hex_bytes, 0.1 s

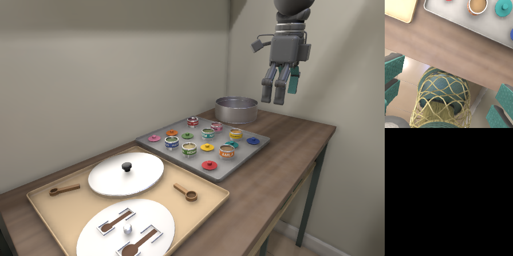R 223 155 550, 0 100 0, 59 0 81, 112. Base. Camera 408, -1 40 92, 100 1 0

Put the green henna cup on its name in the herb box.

8007FF7FE7FF801800002800800800
